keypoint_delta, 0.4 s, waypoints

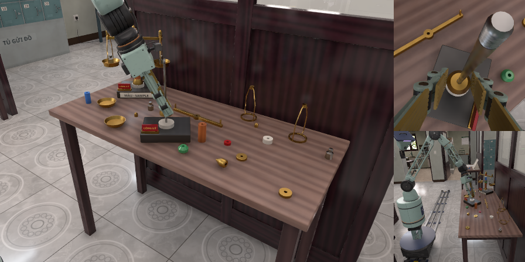R -103 491 1021, 41 91 8, 19 0 -98, 46. Base. Camera 1365, 1 50 86, 100 -2 0

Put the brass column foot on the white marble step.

R500534500500500495498500504 B500500500
